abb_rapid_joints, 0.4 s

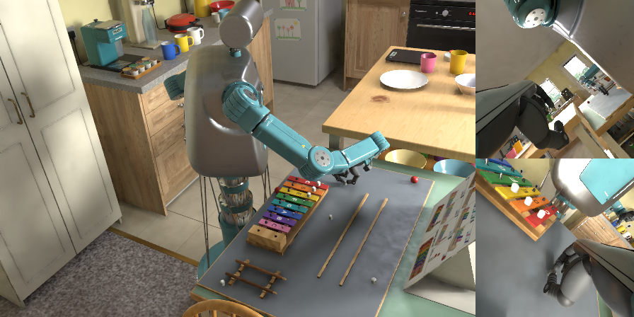R joints 54 25 -57 69 86 -99 -108, 427 -160 14, 0 0 -100, -81 59 0, 2, tips 18 34 106, 18 58 107, 6 43 71. L joints -58 5 54 127 139 -76 -98, 159 321 182, 59 -49 -64, -49 41 -76, 19, tips 16 -23 106, 17 -71 108, 7 -44 74. Torso joints 327. Base. Camera 46 -1584 1098, -1 84 -54, 99 -5 -9
T_ROB_R: MoveAbsJ [53.7,24.9,-57.0,69.2,85.5,-98.7,-108.4], vmax, fine, tool0;
T_ROB_R: g_MoveTo 1.8;
T_ROB_R: Set_thumb [18.1,33.6,105.8];
T_ROB_R: Set_index [18.4,57.7,107.4];
T_ROB_R: Set_middle [6.0,43.2,71.2];
T_ROB_L: MoveAbsJ [-58.5,5.0,54.5,127.3,138.6,-76.3,-97.5], vmax, fine, tool0;
T_ROB_L: g_MoveTo 19.3;
T_ROB_L: Set_thumb [16.4,-23.0,106.2];
T_ROB_L: Set_index [16.9,-70.7,107.6];
T_ROB_L: Set_middle [6.5,-43.8,74.0];
Set_torso [327.2];
Set_base [0.0,0.0,0.0];

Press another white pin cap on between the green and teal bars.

T_ROB_R: MoveAbsJ [51.8,33.6,-53.3,86.2,90.1,-102.5,-99.5], vmax, fine, tool0;
T_ROB_R: g_MoveTo 0.0;
T_ROB_R: Set_thumb [18.1,35.7,104.9];
T_ROB_R: Set_index [19.4,54.7,106.5];
T_ROB_R: Set_middle [6.0,43.2,66.2];
T_ROB_L: g_MoveTo 19.6;
T_ROB_L: Set_thumb [16.3,-23.1,106.1];
T_ROB_L: Set_middle [6.5,-43.7,73.5];
